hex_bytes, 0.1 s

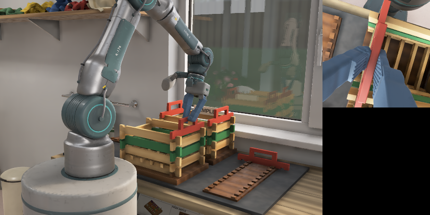R 98 294 1310, -22 94 -27, -79 -1 61, 11. Base. Camera 526, 0 18 98, 100 -1 0

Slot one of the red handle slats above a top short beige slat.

800800800800800800FF5800800800
